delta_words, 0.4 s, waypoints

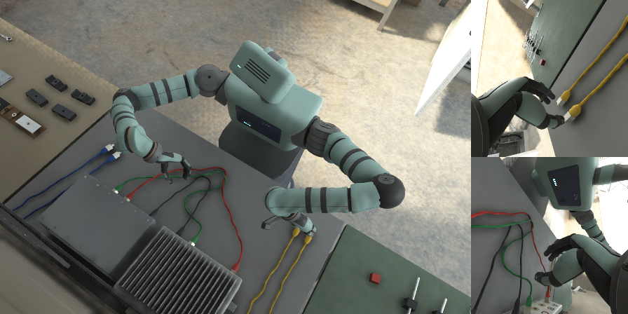R -98 986 528, 22 85 -48, 91 0 42, 34, tips 13 16 104, 20 63 105, 5 63 106. L 306 1065 409, 15 95 27, -88 0 48, 34, tips 13 -16 105, 20 -62 106, 5 -63 106. Base. Camera 1141, 7 85 53, 100 -9 0

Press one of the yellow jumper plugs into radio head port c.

R right 0 open 1t500500500i500500500m500499500 L right 2 down 17 away 5 cw 5 open 1t500500500i501499500m500499500 B500500500
